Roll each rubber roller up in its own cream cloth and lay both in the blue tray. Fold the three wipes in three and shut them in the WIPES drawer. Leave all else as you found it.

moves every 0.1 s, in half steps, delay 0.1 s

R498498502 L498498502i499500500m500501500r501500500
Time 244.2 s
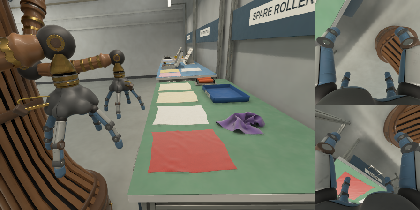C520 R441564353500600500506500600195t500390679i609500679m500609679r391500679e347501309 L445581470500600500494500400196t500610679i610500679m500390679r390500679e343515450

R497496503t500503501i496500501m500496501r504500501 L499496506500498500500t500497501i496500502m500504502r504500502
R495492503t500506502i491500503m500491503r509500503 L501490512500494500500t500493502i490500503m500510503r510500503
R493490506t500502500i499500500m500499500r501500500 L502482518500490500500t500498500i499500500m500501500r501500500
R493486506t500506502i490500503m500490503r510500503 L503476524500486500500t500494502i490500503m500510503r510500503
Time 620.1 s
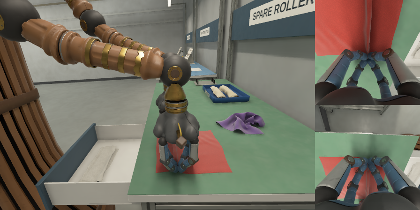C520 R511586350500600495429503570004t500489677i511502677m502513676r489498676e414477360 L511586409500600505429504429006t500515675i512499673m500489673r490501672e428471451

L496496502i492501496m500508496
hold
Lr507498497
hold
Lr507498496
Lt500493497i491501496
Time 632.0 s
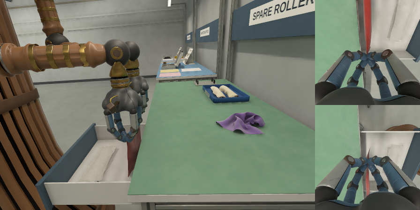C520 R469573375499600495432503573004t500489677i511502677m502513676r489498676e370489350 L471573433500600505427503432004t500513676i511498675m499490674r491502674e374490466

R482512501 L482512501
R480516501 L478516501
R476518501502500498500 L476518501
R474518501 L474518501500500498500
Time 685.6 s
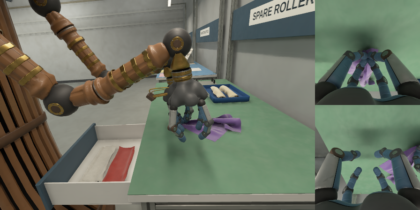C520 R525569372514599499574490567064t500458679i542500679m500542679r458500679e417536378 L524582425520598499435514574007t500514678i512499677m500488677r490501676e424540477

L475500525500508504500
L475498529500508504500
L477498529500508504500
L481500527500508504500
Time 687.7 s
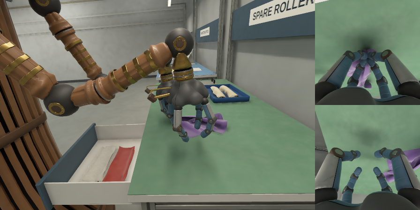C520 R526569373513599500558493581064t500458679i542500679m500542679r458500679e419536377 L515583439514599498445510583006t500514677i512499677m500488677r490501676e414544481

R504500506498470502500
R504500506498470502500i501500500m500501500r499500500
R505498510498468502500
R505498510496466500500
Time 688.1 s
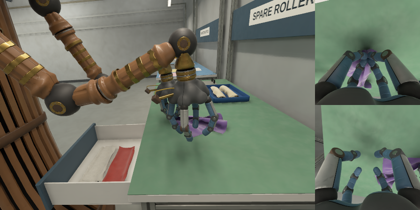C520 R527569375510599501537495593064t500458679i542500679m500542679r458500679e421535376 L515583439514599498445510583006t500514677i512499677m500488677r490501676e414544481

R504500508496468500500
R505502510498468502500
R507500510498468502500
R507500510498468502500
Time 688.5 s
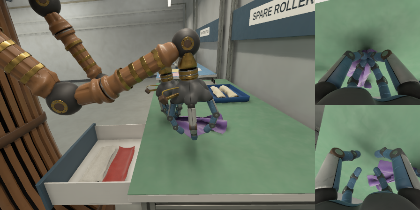C520 R528569378509600501512498599065t500458679i542500679m500542679r458500679e423534374 L515583439514599498445510583006t500514677i512499677m500488677r490501676e414544481

R505500512498468502500
R505500510498468500500e512492503
R505500512498468500500
R505500514496468502500t500499500
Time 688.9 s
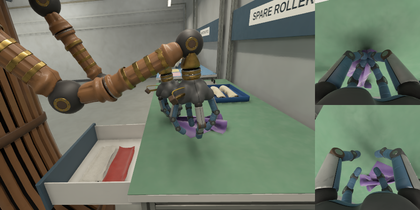C520 R530570380507600501487500599065t500458679i542500679m500542679r458500679e425533374 L515583439514599498445510583006t500514677i512499677m500488677r490501676e414544481

R507502512496468502500
R507504512498468502500
R507502512498468500500
R507502512498468500500
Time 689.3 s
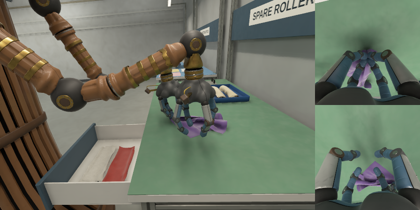C520 R532571383505600500463502593066t500457679i542500679m500542679r458500679e428531374 L515583439514599498445510583006t500514677i512499677m500488677r490501676e414544481

R507504514498468502500
R507508516496468502500
R507510516496468500500
R507512518498466500500
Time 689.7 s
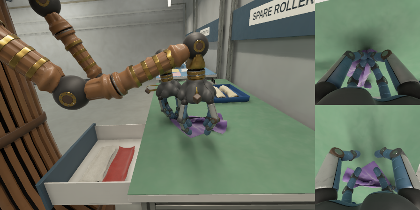C520 R534573386504600498441504581066t500457679i542500679m500542679r458500679e430529373 L515583439514599498445510583006t500514677i512499677m500488677r490501676e414544481

R507512518498468502500
R507514518498468502500
R507514518498468500500
R507516518498470500500
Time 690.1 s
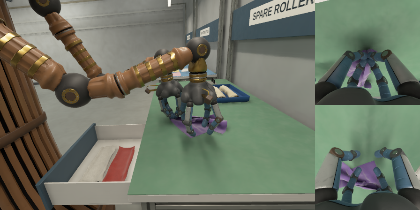C520 R536576391503600497423504563066t500457679i542500679m500542679r458500679e433527373 L515583439514599498445510583006t500514677i512499677m500488677r490501676e414544481

R507514518498472502500
R507514514498476502500
R507510512500480500500e510488509
R505508512500482500500
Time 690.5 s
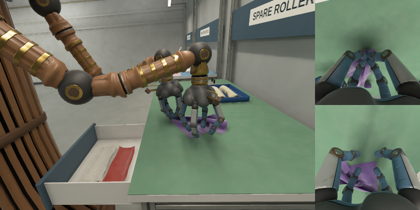C520 R538580394502600495411504546066t500457679i542500679m500542679r458500679e435525373 L515583439514599498445510583006t500514677i512499677m500488677r490501676e414544481

R501508510498484500500
R500506506498488498500
hold
hold
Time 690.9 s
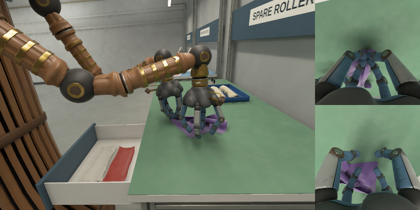C520 R539582396502600495407504536066t500457679i542500679m500542679r458500679e436524374 L515583439514599498445510583006t500514677i512499677m500488677r490501676e414544481

R498498498502500500500
hold
hold
R498502500
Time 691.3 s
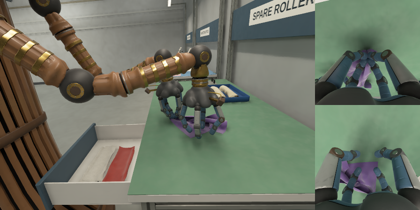C520 R539582396502600495407504536066t500457679i542500679m500542679r458500679e436524374 L515583439514599498445510583006t500514677i512499677m500488677r490501676e414544481

R500504500
R500506500
R500508500
R498510500
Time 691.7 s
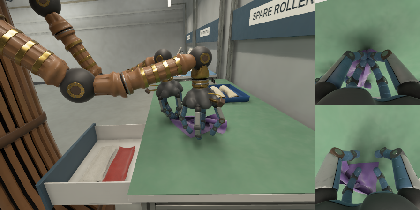C520 R539583397502600495407504536066t500457679i542500679m500542679r458500679e436524374 L515583439514599498445510583006t500514677i512499677m500488677r490501676e414544481

R498508500500500500500
R500506500
R500504500
R498502500
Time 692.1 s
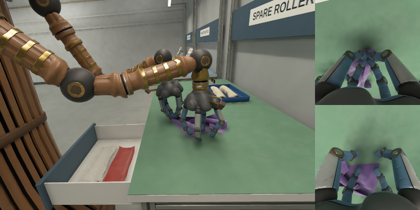C520 R539585397502600495407504536066t500457679i542500679m500542679r458500679e437524374 L515583439514599498445510583006t500514677i512499677m500488677r490501676e414544481

hold
hold
Rm499501500
R498500498
R498502498
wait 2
R498502498
Rr499500500
R498502498500500500500m498502500
hold
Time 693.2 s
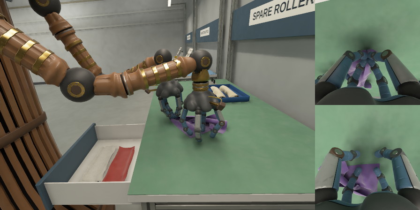C520 R539586397502600496407503536065t500457679i542500679m501542679r458500679e437523374 L515583439514599498445510583006t500514677i512499677m500488677r490501676e414544481

hold
Rt500502499i498500499m499500500r501500500
R496502500t500505499i493500498m501494499r505500499
R496500502i494500498
Rt500503499
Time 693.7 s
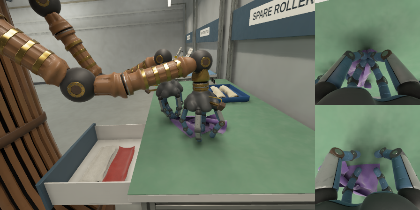C520 R539586397502600496407503536064t500459678i541500678m500543678r459500678e437524374 L515583439514599498445510583006t500514677i512499677m500488677r490501676e414544481

R496500500t500502499i497500499m500496499r504500499
Rt500502499i497500500m500497499
R496498500t500502501i499500502m500498501r502501501
R496498500
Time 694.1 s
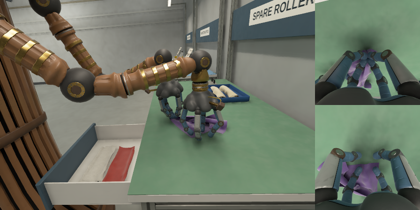C520 R539586398502600496407503536055t500463677i535500677m500537677r463499677e436524375 L515583439514599498445510583006t500514677i512499677m500488677r490501676e414544481

R496498502t500502502i498500502m500499502r502501502
Rt500504501i496500501m500497501r503501501
R496500502t500505500i495500500m499496501r504501501
Rt500506500i494500500m499495500r505501500
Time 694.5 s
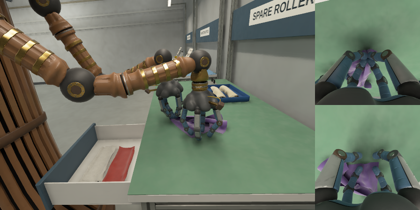C520 R539586398502600496407504536050t500465679i534500679m501535679r465499679e436524375 L515583439514599498445510583006t500514677i512499677m500488677r490501676e414544481

R496502502t500506500i494500500m499494500r505501500
Rt500505500i495500500m499494500r506501500
R496500500t500506500i494500500m498494500r505501500
R496502500m498493500r506501500
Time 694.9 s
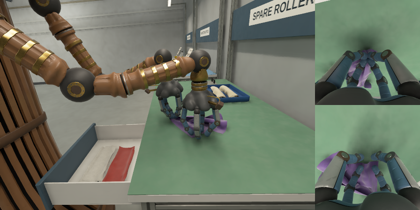C520 R538586399502600496407503536040t500472679i528500679m502532679r469499679e436524375 L515583439514599498445510583006t500514677i512499677m500488677r490501676e414544481

R498502502t500505500i495500500m498493499r506501500
Rm498492499r506500500
R500502500t500502499i497500499m498495498r502500499
Rt500505498i492500497m499492497r507500497
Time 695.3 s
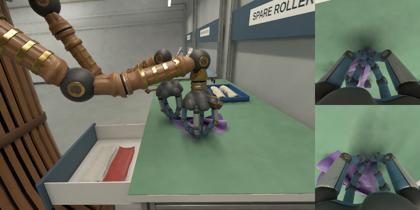C520 R538586399501600496407503536030t500478679i523500680m502527680r475500679e436524375 L515583439514599498445510583006t500514677i512499677m500488677r490501676e414544481

Rt500501500i499500500m500497500r503499500
Ri501500500
Rt500498501
hold
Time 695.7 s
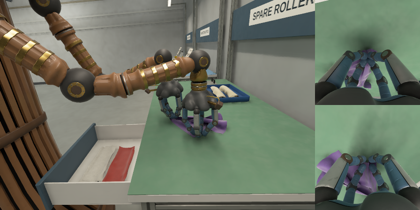C520 R538586400502600496407503536020t500481679i519500679m500520679r480500679e436524375 L515583439514599498445510583006t500514677i512499677m500488677r490501676e414544481

hold
hold
R498502498
hold
Rm500501500
Rr499499500
hold
hold
R496502498
Rr499499500
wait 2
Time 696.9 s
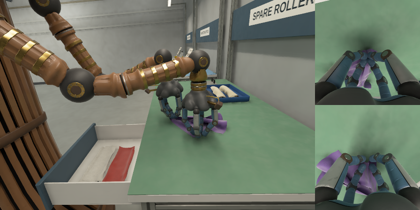C520 R538586400502600496407503536021t500479679i521500679m500520678r480500678e436524375 L515583439514599498445510583006t500514677i512499677m500488677r490501676e414544481

R498502498t500502499i498500499m500499500r501500500
Rt500505498i494500497m500495498r506500498
Rt500501500i499500500m500500501r500500501
R496502500t500502499i497500499m500497499r503500499
Rt500500501i502500502m500500501r500500501
Rt500501500i499500500m500499500r501501500
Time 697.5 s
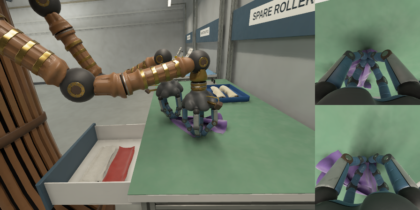C520 R538586400502600496407503536016t500482678i518500677m500518678r482500678e436524375 L515583439514599498445510583006t500514677i512499677m500488677r490501676e414544481

Rt500503499i495500498m499495498r505501498
Rt500500501i499500500m499500500r500501500
Rt500502499i496500498m499496498r504501498
Rt500498501i503500502m500502502r497500502
R498500500t500502499i498500499m500498499r502500499
Rt500505498i494500497m500494497r506500497
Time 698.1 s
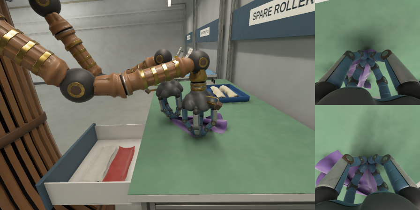C520 R538586400502600496407503536011t500484678i515500677m500515677r485500677e436524375 L515583439514599498445510583006t500514677i512499677m500488677r490501676e414544481

R498502500t500500501i500500502m500501502r499500502
Rt500499501i501500501m499501501r499500501
Rt500502499i497500499m499496499r503501499
Rt500505497i493500496m499494497r506501497
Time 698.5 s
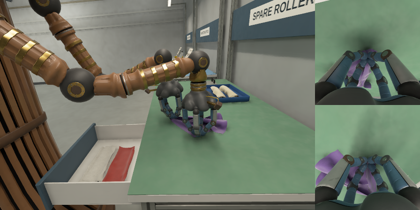C520 R538586400502600495407503536008t500485678i515500678m501514677r486499677e436524375 L515583439514599498445510583006t500514677i512499677m500488677r490501676e414544481

Rt500506497i492500495m499493496r507501496
Rt500504498i494500497
Rr506501497
R498502498
hold
R498500498
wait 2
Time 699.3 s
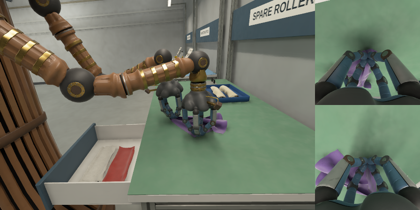C520 R538586400502600496407503536005t500488677i512500676m501513676r488499676e436524375 L515583439514599498445510583006t500514677i512499677m500488677r490501676e414544481

R498498498t500507496i490500494m499489494r511501494
Rt500509495i487500492m499485492r514501492
R498500498i486500492
Rm498485491
Ri486499492
R498498498t500509495r514502492
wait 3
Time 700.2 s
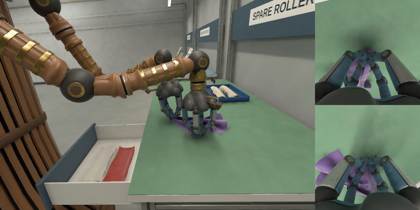C520 R538586400502600495407503536003t500489677i511501676m502512676r489498676e436524375 L515583439514599498445510583006t500514677i512499677m500488677r490501676e414544481

hold
R498494498
R498492498
R496488498
R494486498
R492484498
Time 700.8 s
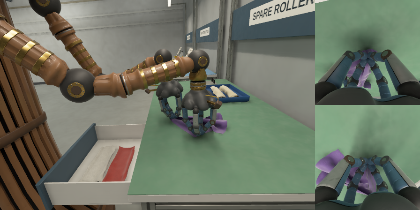C520 R538586400502600495407503536003t500489677i511501676m502512676r489498676e436524375 L515583439514599498445510583006t500514677i512499677m500488677r490501676e414544481

R488484497
R488484495
R490488495
hold
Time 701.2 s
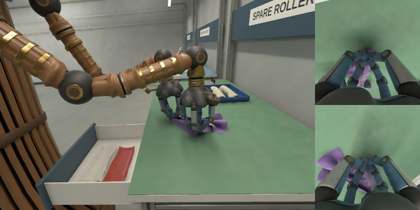C520 R536582400502600495407504536003t500489677i511501676m502512676r489498676e434526375 L515583439514599497445510583006t500514677i512499677m500488677r490501676e414544481

R496498498
hold
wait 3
R498496498 L498496498
R498488498e506484502 L498490498e506488502
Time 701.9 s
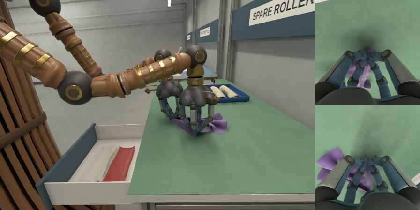C520 R535581400502600495407503536003t500489677i511501676m502512676r489498676e434526375 L515583439514599498445510583006t500514677i512499677m500488677r490501676e414544481

R498480498e506474502 L498480500e506478502
R498470500e506466502 L498472500e506470500
R498464498e506460502 L498464498m500505497e506464500
R498456498e508454500 L498456498e506458502
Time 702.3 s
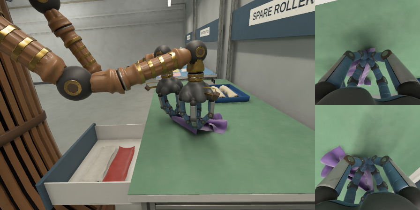C520 R535576400502600495407503536003t500489677i511501676m502512676r489498676e434522375 L515578439514599498445510583006t500514677i512499677m500488677r490501676e414541481

R498450498e508452500 L498448500e508454502
R498448498e508452502 L498448498e508454502
R498450500e508452502 L498452498e508454502
R498456498e506452502 L498458498e506456502
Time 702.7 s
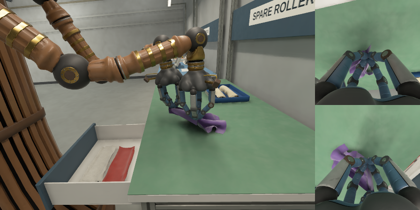C520 R535567399502600495407503536003t500489677i511501676m502512676r489498676e434513375 L515568439514599497445510583006t500514677i512499677m500488677r490501676e415532481

R498458498e506452500 L498458500e506456502
R498458498e506452500 L498458498e506456500
R498456498e506452500 L498456498e506456500
R498458498e506452502 L498458498e506456502
